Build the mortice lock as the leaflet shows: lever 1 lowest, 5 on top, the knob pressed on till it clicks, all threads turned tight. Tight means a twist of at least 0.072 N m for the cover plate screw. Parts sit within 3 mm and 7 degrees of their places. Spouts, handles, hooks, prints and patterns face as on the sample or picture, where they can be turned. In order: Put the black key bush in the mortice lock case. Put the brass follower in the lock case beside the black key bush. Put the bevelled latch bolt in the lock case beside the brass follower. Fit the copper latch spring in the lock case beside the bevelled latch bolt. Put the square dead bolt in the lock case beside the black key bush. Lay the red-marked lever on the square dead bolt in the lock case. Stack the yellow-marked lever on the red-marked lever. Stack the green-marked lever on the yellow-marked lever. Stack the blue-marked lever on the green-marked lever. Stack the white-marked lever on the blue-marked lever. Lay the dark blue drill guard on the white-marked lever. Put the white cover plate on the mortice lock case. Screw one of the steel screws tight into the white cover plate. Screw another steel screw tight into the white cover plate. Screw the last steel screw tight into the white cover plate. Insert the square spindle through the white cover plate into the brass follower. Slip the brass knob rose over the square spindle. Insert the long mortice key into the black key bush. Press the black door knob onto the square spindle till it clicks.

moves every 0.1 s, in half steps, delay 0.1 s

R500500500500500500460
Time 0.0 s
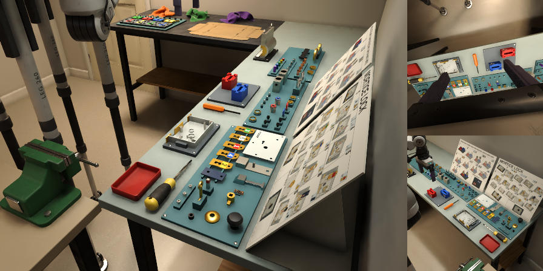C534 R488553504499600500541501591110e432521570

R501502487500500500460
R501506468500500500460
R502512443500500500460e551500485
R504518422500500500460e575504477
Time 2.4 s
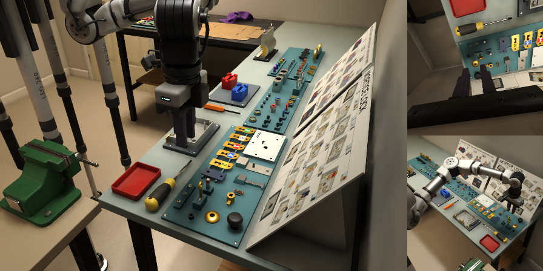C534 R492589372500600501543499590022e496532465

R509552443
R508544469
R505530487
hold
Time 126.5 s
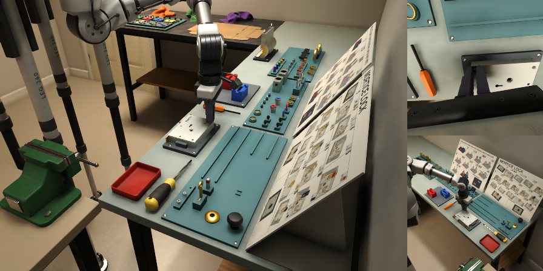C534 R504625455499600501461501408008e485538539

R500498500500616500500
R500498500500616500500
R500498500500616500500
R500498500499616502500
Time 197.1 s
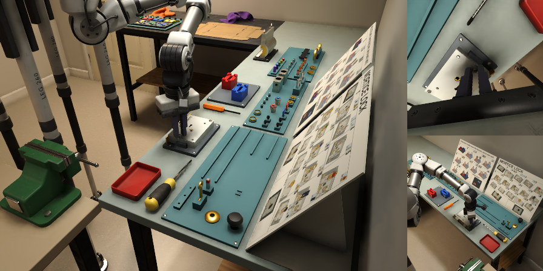C534 R482624434499600501418500443013e495536519

R500500500500382500500
R498500499500382500500
R498500499500382500500
R500500500500382500500
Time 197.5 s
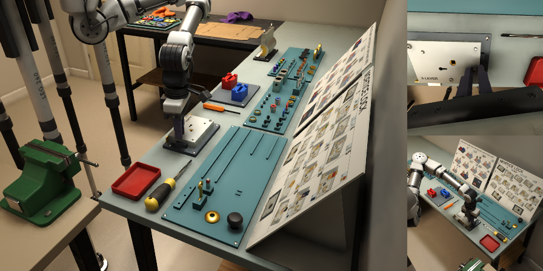C534 R482624434499600500492500400013e495535519

R500500500500390500500
R500500500502432501500
R500500500502476501500
R500500500500496500500
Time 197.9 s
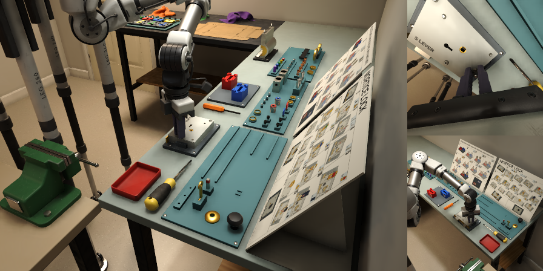C534 R482624434499600501552501415013e495533518

hold
R500500500500500500487
hold
hold
hold
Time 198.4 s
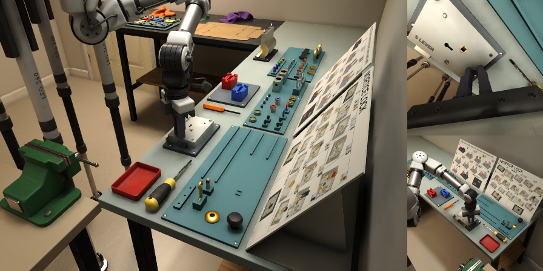C534 R482624434499600501553501415010e495533518

hold
hold
R500500500500508500500
R500500500500548500500
R500500500500592500500
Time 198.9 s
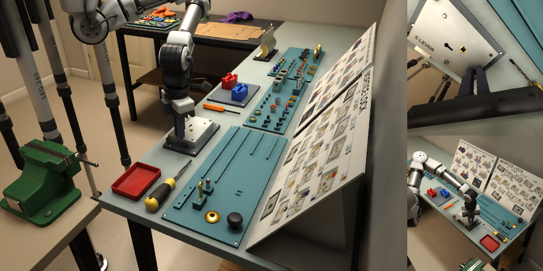C534 R482624434499600501551501414008e495533518

R500500500500612500500
R500500500500616500500
R500500500500616500500
R500500500500616500500
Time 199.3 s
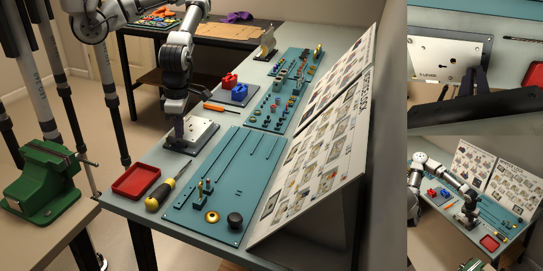C534 R482624434499600501477501403008e495534518

R500500500500616500500
R500500500500618500500
R500500500499618502500
R500500500499616502500
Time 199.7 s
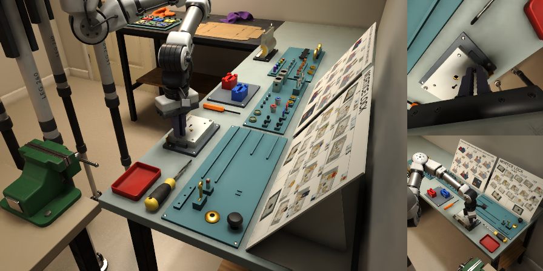C534 R482624434500600501411500454008e495536519

R500500500500616500500
R500500500500616500500
R500500500500616500500
R500500500500618500500
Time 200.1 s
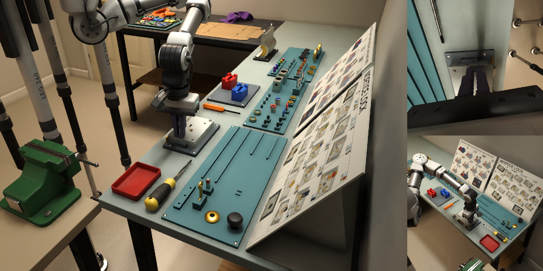C534 R482624434500600501408499538008e496537519

R500500500500618500500
R500500500500616500500e501512503
R500500500500616500500
R500500500500616500500
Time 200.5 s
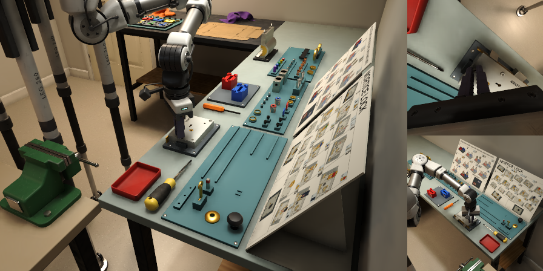C534 R482624434500600501469499595008e496539520

R500500500500616500500
R500500500500616500500
R500500500500618500500
R500500500500618500500
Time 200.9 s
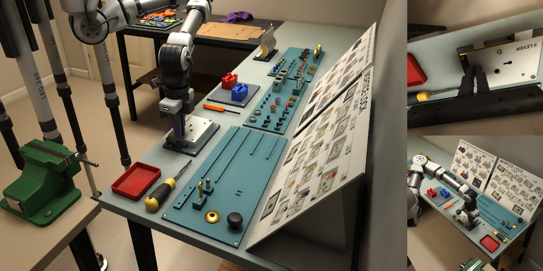C534 R482624434500600501553500585008e496540520

R500500500500616500500
R500498500500608500500
R500498500500568500500
R500498500500526500500
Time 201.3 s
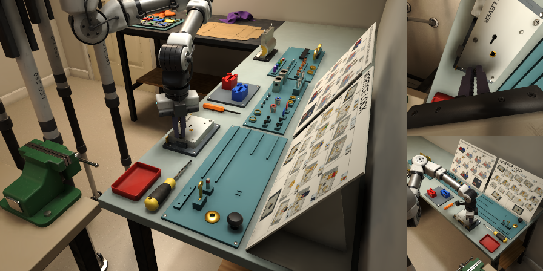C534 R482624434499600500599501517008e496540520

hold
hold
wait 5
R500496500500500500510
R500496500500500500505
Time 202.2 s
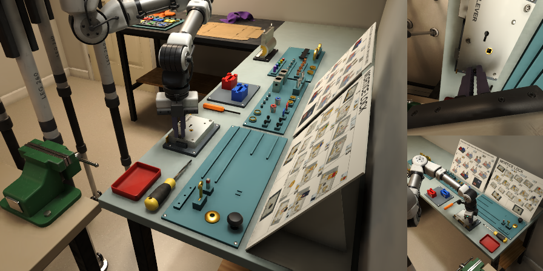C534 R482624434499600500600501505008e496540520

hold
hold
R500500500500474500500
R500502500500428500500
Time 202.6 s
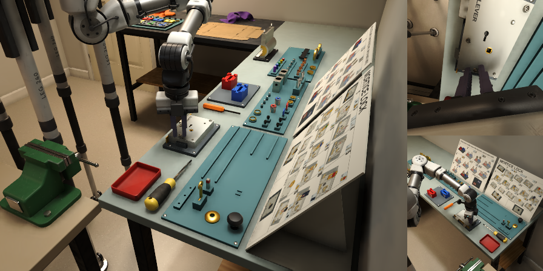C534 R482624434499600500600501507013e496540521

R500502500500394500500
R500502500500384500500e501502498
R500502500500384500500
R500500500500384500500
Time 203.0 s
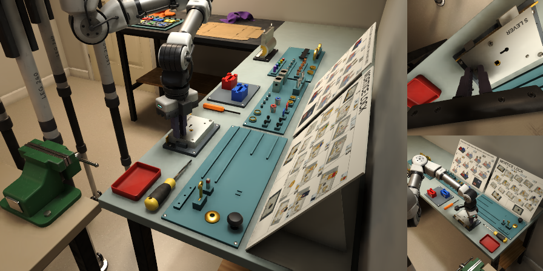C534 R482624434500600500567500574013e496540520

R500500500500384500500
R500500500499384502500
R500500500499382502500
R499500502500382500500
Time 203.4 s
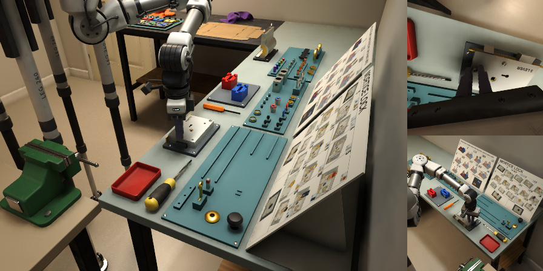C534 R482624434499600501487499599013e496539520

R500500500500384500500
R500500500500384500500
R500500500500384500500e500500500
R500500500500384500500
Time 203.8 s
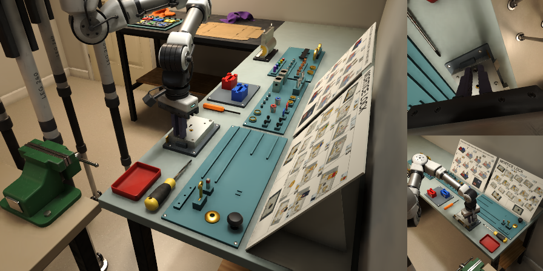C534 R482624434500600501416499554013e496537520

R500500500500384500500
R500500500500384500500
R500500500500382500500
R500500500500382500500
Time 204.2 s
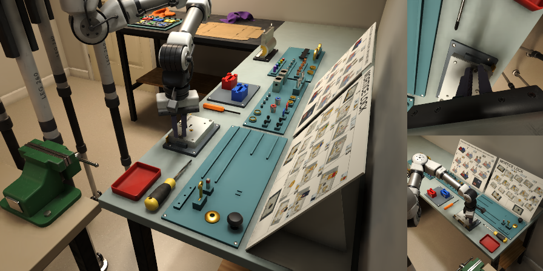C534 R482624434499600501404500471013e495537519

R500500500500384500500
R498500499500384500500e500498500
R500500500500384500500
R500500500500384500500
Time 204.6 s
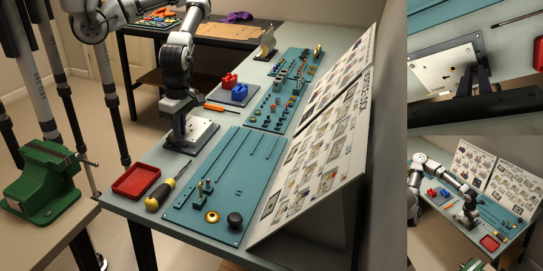C534 R482624434499600501461500408013e495535519

R500500500500384500500
R500500500501384498500
R500500500501408498500
R500500500500454500500
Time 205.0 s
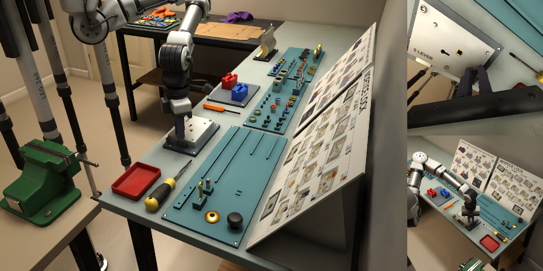C534 R482624434500600501543501410013e495533518

hold
hold
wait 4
R500502500
hold
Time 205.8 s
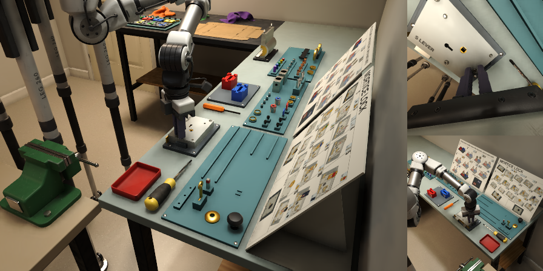C534 R482624434500600501553501415013e495533518

hold
hold
R500500500500500500487
hold
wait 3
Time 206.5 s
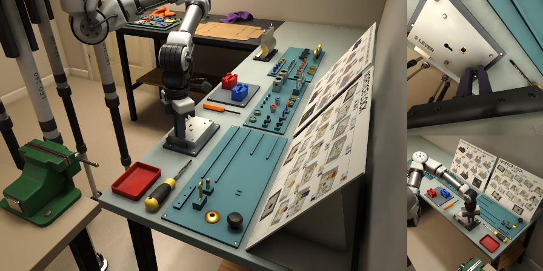C534 R482624434500600501552501415009e495533518

hold
R500500500500526500500
R500500500500572500500
R500500500500604500500
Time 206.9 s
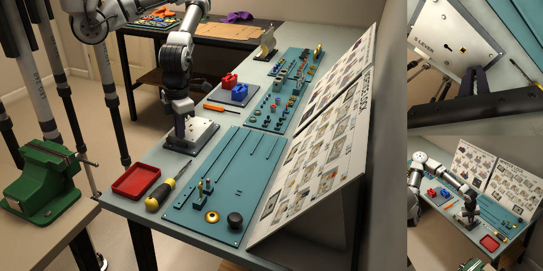C534 R482624434500600501546501411008e495533518

R500500500500614500500
R500500500500616500500
R500500500500618500500
R500500500500618500500
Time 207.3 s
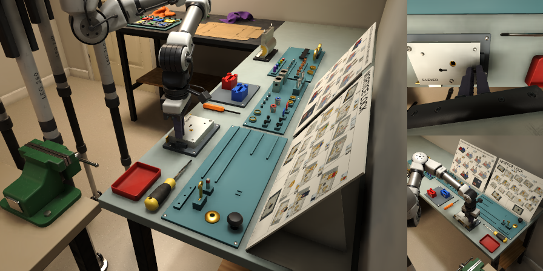C534 R482624434500600501467501405008e495535519

R500498500500616500500
R500498500500616500500
R500498500500616500500
R500498500500616500500
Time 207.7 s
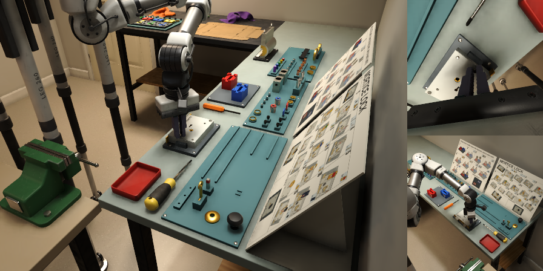C534 R482625434500600501407500464008e495536519

R500498500500616500500
R500498500500616500500
R500498500500618500500
R502498501500618500500
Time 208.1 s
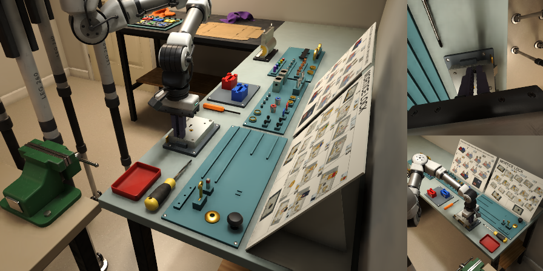C534 R482625434499600500412499548008e496537520

R502498501500616500500
R502498501501616498500
R502498501501616498500
R502498501500616500500
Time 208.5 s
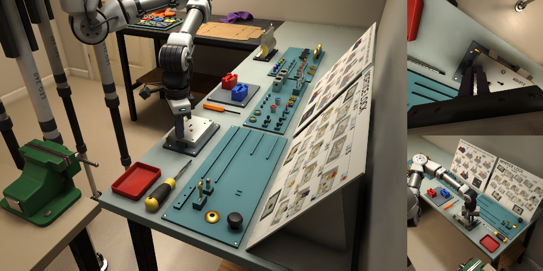C534 R482625434499600501480499598008e496538520

R502498501500616500500
R502498501500618500500
R502498501500618500500
R502498501500616500500
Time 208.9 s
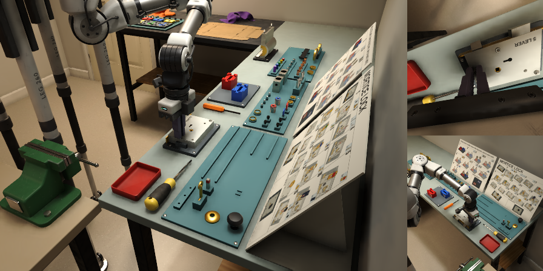C534 R482625434499600501562500579008e496539520

R501498498498616499500
R501498498498590499500
R500498500499544497500
R500498500501512498500
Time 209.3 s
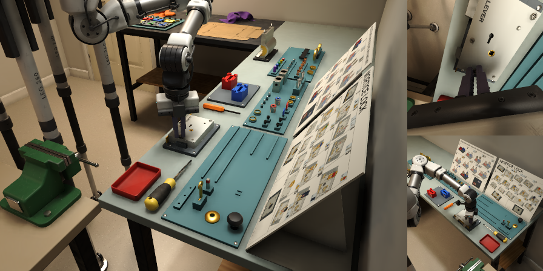C534 R482625434499600501599501511008e496540520

R500498500500502500500
hold
hold
R501498498500500500510
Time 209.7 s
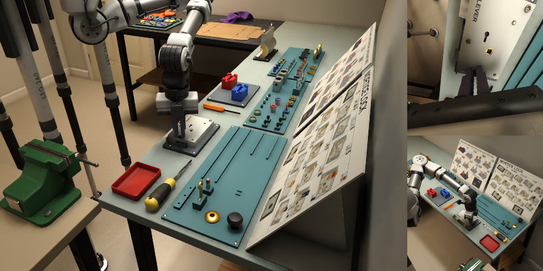C534 R482625434499600501600500506008e496540520

R501498498500500500505
hold
hold
hold
hold
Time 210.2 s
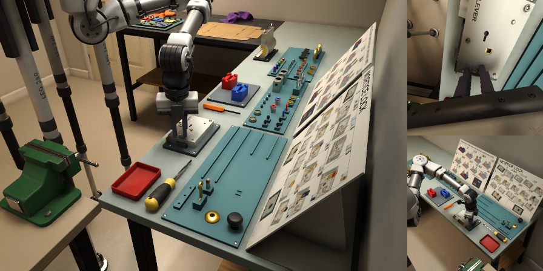C534 R482624434500600501600500505013e496540520

hold
hold
R499500502500474500500
R499500502500428500500
R500500500500394500500e500504504
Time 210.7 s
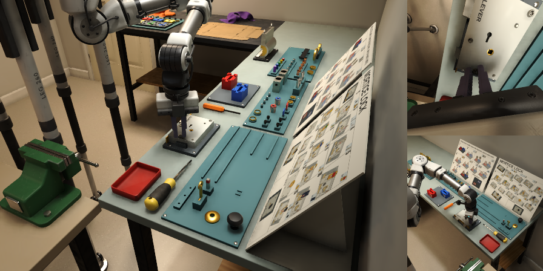C534 R482624434500600501598500520013e496540520

R500502500500384500500
R500502500500384500500
R500500500500384500500
R500500500500384500500
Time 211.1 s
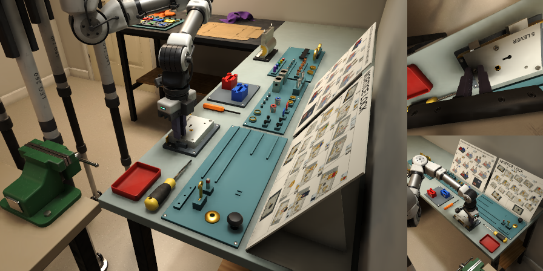C534 R482625434500600501550499587013e496540520

R500500500500384500500
R500500500500384500500
R500500500500384500500
R501500498500382500500
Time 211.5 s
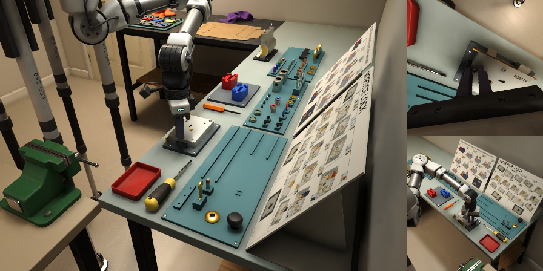C534 R482625434500600501466499594013e496539520

R501500498498382499500e500504500
R500500500498384499500
R499500502500384500500
R500500500500384500500
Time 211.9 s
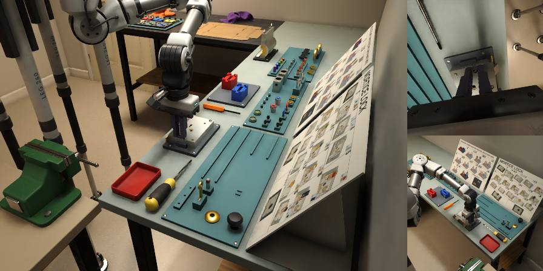C534 R482625434500600501406500535013e496538520

R499500497500384500500
R500500500500384500500
R500500500500384500500
R500498500500384500500
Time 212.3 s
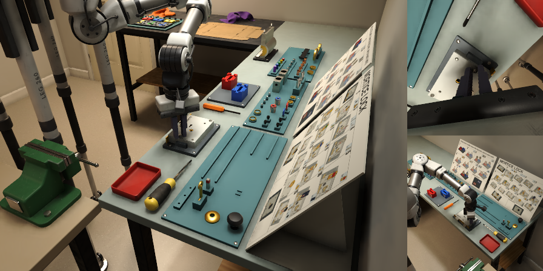C534 R482625434500600501413500451013e496537519

R500500500500384500500
R500500500500384500500
R500500500500384500500
R500500500500384500500
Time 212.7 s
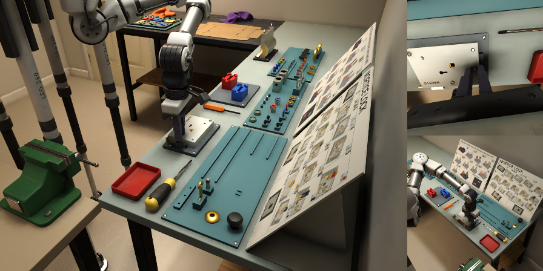C534 R482625434499600501481501402013e495535519

R500500500500382500500e499498502
R500500500500408500500
R500500500500456500500
hold
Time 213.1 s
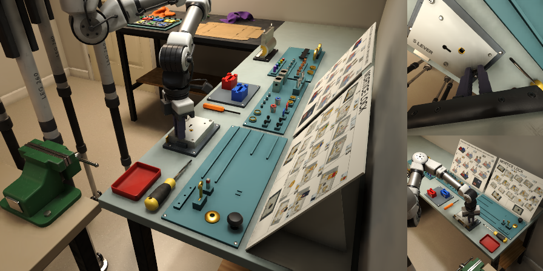C534 R482625434499600501551501414013e495535519

hold
R500500500500500500487
hold
hold
hold
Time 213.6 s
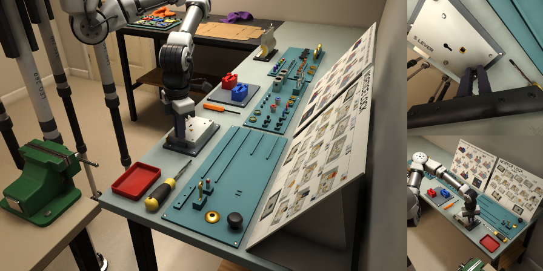C534 R482625434499600501552501415008e495534518

R500500500500508500500
R500500500500548500500
R500500500500592500500
R500500500500612500500
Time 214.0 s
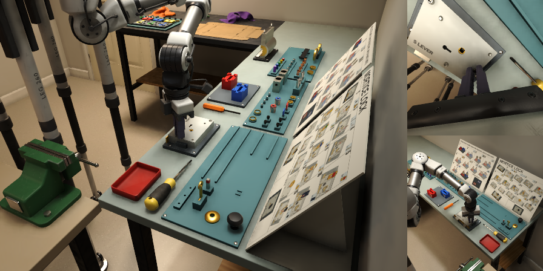C534 R482625434499600501539501408008e495535519

R500500500500616500500
R500500500498616499500
R500500500498616499500
R500500500500616500500
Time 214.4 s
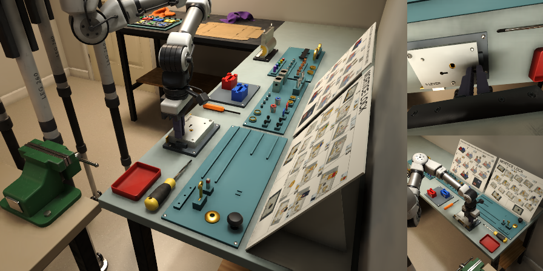C534 R482625434499600501457501410008e495536519

R500500500500616500500
R500500500500618500500
R500500500500618500500
R500500500500616500500
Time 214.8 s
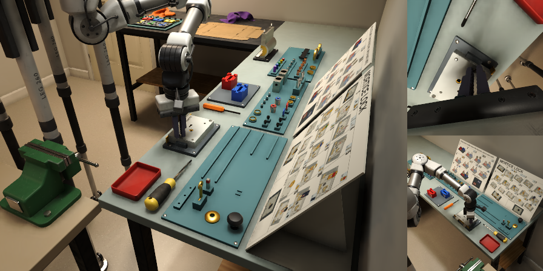C534 R482625434500600501403500475008e495537519

R500500500500616500500
R500500500500616500500
R500500500500616500500
R500500500500616500500
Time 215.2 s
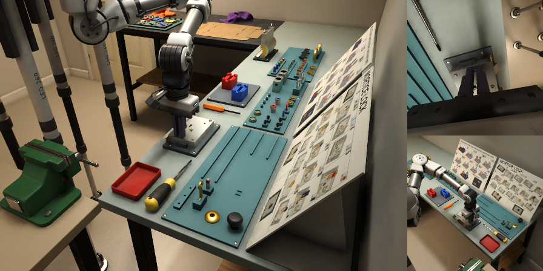C534 R482625434499600501418499557008e496538520

R500500500500618500500
R500500500500618500500
R500500500500616500500
R500500500500616500500
